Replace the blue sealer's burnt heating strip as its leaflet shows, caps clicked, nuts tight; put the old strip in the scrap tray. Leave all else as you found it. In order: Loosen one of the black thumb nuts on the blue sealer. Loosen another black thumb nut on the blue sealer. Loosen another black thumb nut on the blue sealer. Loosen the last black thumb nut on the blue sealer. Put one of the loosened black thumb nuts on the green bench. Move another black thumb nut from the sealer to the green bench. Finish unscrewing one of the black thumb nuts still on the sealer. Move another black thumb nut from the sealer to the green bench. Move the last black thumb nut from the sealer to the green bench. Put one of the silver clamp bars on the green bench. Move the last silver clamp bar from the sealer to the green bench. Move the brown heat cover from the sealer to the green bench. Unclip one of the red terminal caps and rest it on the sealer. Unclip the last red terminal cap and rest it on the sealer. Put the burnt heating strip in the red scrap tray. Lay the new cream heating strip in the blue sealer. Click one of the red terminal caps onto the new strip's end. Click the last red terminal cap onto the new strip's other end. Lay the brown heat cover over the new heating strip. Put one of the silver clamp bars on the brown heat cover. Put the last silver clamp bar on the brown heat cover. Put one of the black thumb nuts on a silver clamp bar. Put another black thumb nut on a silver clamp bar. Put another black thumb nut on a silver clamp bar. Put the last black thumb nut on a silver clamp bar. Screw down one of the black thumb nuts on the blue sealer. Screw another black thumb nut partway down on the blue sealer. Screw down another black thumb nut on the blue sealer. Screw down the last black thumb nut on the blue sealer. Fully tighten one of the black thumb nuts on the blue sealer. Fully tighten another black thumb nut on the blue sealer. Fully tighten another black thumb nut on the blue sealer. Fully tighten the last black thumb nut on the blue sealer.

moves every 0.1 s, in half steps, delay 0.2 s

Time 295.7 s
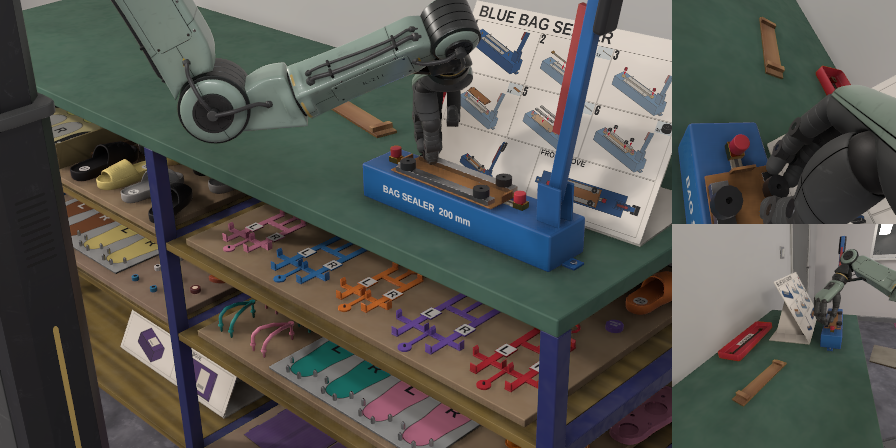C528 R533680654499600500500500600020t520533649i531574650m509572650r486548580e456645621

R500500500500572500500t502525491i497485494m499490494
R499500502500584500500t503527491i497482494m499489495r500500496
R497500503498582499500t503530489i497481493m499487494
R499500502498576499500t504535486i497480492m500485493r500500497
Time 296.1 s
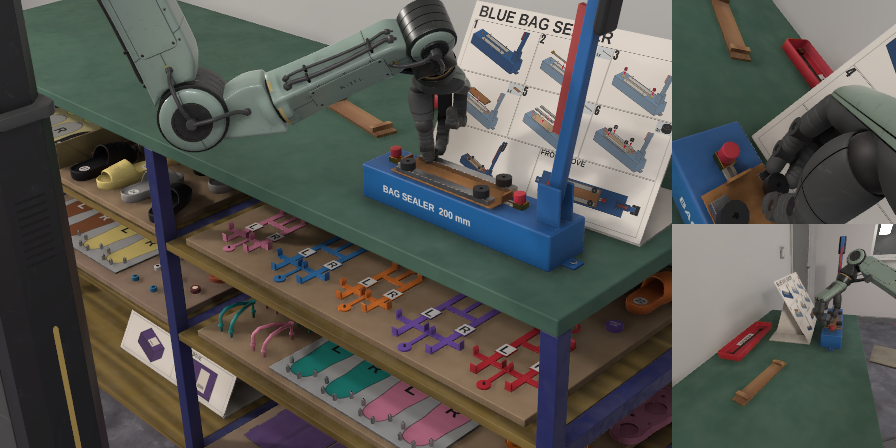C528 R533681654499600500536500593015t520538648i531573650m507570648r486548576e448647621

R499500502500572497500i496482493r500501497
R499500502500568497500m500484493r500501497
R499498502500566500500r500501497
R500500503500564500500
